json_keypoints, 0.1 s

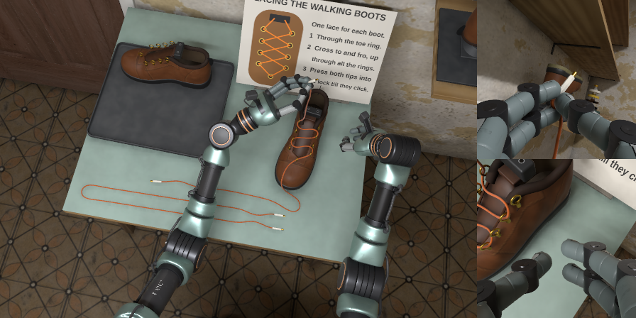R 752 -109 925, 40 38 -84, 73 -68 5, 8, tips 0 -13 146, 12 12 147, -12 12 146. L 763 46 1096, 61 -68 41, -79 -58 22, 0, tips 0 7 146, 12 -5 147, -12 -3 147. Base. Camera 142 16 2144, 35 11 -93, 32 -95 1
{"right": {"points": [703.7, -154.1, 1025.5, 741.5, -99.7, 924.5, 761.9, -118.5, 925.8], "thumb": [0.0, -12.7, 145.8], "index": [11.5, 12.1, 146.7], "middle": [-11.5, 12.3, 146.3]}, "left": {"points": [689.0, 127.4, 1047.0, 754.7, 40.6, 1098.5, 770.4, 52.1, 1094.1], "thumb": [0.0, 7.0, 145.6], "index": [11.5, -4.8, 147.2], "middle": [-11.5, -3.2, 146.6]}, "base": [0.0, 0.0, 0.000]}

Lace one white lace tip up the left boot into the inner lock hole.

{"right": {"points": [703.8, -154.1, 1025.4, 741.5, -99.7, 924.3, 762.0, -118.5, 925.6], "thumb": [0.0, -13.3, 145.8], "index": [11.5, 12.4, 146.7], "middle": [-11.5, 12.4, 146.3]}, "left": {"points": [723.7, 156.1, 1036.7, 796.3, 71.1, 1081.6, 810.9, 85.5, 1080.5], "thumb": [0.0, -0.4, 142.6], "index": [11.5, 2.2, 144.4], "middle": [-11.5, 1.5, 144.6]}, "base": [0.0, -0.2, 0.000]}
